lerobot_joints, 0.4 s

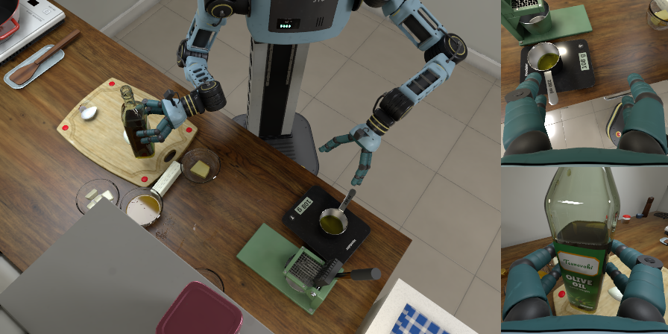R joints -12 20 4 133 -57 -92 151, 379 -495 1050, 26 -95 -16, -96 -27 0, 57, tips 18 -34 130, 19 39 131, -19 37 131, -19 -36 131. L joints 57 47 -61 108 -105 56 -98, 530 59 1001, 35 -60 -72, -87 -50 0, 112, tips 19 66 131, 19 -66 131, -19 -67 131, -19 66 131. Torso joints 731. Camera 1108 -318 2084, -48 10 -87, 13 99 4
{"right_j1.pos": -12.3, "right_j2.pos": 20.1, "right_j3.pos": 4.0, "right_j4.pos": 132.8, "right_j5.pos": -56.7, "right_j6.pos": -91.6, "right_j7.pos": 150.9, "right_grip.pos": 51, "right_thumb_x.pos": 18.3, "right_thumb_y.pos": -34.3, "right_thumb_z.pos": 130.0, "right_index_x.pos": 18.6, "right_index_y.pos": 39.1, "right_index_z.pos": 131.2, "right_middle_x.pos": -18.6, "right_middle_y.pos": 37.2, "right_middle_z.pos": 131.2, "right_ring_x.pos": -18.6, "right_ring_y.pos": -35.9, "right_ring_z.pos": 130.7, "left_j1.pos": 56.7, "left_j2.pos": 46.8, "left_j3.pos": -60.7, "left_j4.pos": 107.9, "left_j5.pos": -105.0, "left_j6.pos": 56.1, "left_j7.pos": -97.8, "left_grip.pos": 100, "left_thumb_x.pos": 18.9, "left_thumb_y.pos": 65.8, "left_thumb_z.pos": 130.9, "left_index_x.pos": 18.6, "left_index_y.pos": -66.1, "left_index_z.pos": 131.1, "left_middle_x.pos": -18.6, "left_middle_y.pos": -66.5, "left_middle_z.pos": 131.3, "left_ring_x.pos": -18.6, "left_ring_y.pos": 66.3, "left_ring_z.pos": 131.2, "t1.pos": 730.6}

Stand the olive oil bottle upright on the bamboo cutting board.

{"right_j1.pos": -15.4, "right_j2.pos": 19.6, "right_j3.pos": 3.9, "right_j4.pos": 129.8, "right_j5.pos": -57.8, "right_j6.pos": -89.8, "right_j7.pos": 156.7, "right_grip.pos": 38, "right_thumb_x.pos": 18.4, "right_thumb_y.pos": -0.6, "right_thumb_z.pos": 119.1, "right_index_x.pos": 18.6, "right_index_y.pos": -12.5, "right_index_z.pos": 109.2, "right_middle_x.pos": -18.6, "right_middle_y.pos": -14.2, "right_middle_z.pos": 108.1, "right_ring_x.pos": -18.6, "right_ring_y.pos": 13.6, "right_ring_z.pos": 108.7, "left_j1.pos": 56.7, "left_j2.pos": 46.9, "left_j3.pos": -60.6, "left_j4.pos": 107.9, "left_j5.pos": -105.0, "left_j6.pos": 56.0, "left_j7.pos": -97.7, "left_grip.pos": 100, "left_thumb_x.pos": 18.9, "left_thumb_y.pos": 66.5, "left_thumb_z.pos": 130.9, "left_index_x.pos": 18.6, "left_index_y.pos": -66.0, "left_index_z.pos": 131.2, "left_middle_x.pos": -18.6, "left_middle_y.pos": -66.5, "left_middle_z.pos": 131.4, "left_ring_x.pos": -18.6, "left_ring_y.pos": 66.2, "left_ring_z.pos": 131.3, "t1.pos": 730.8}
